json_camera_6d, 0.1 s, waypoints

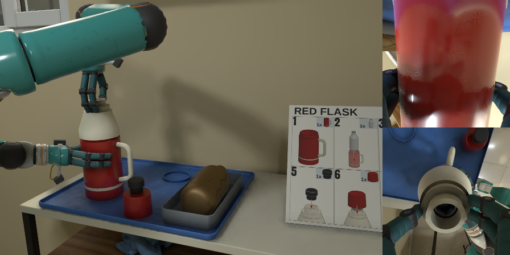R -264 -63 994, 2 98 21, -13 21 -97, 58, tips 0 -40 145, 12 36 146, -12 35 146. L -258 76 1028, 91 2 42, -41 -21 89, 104, tips 0 61 146, 12 -61 147, -12 -60 147. Base. Camera 431, -3 -97 -23
{"right": {"position": [-0.264, -0.063, 0.994], "rotation": [0.991, 0.007, -0.136, -0.135, 0.207, -0.969], "gripper": 0.058, "thumb": [0.000, -0.040, 0.145], "index": [0.012, 0.036, 0.146], "middle": [-0.012, 0.035, 0.146]}, "left": {"position": [-0.258, 0.076, 1.028], "rotation": [-0.104, 0.977, 0.186, -0.410, -0.212, 0.887], "gripper": 0.104, "thumb": [0.000, 0.061, 0.146], "index": [0.012, -0.061, 0.147], "middle": [-0.012, -0.060, 0.147]}, "base": [0.000, 0.000, 0.000]}

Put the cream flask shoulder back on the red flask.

{"right": {"position": [-0.263, -0.060, 0.996], "rotation": [0.761, 0.131, -0.635, -0.648, 0.167, -0.743], "gripper": 0.043, "thumb": [0.000, -0.002, 0.132], "index": [0.012, 0.003, 0.136], "middle": [-0.012, 0.003, 0.137]}, "left": {"position": [-0.258, 0.077, 1.028], "rotation": [-0.114, 0.976, 0.185, -0.408, -0.215, 0.887], "gripper": 0.090, "thumb": [0.000, 0.017, 0.142], "index": [0.012, -0.025, 0.146], "middle": [-0.012, -0.024, 0.146]}, "base": [0.000, 0.000, 0.000]}
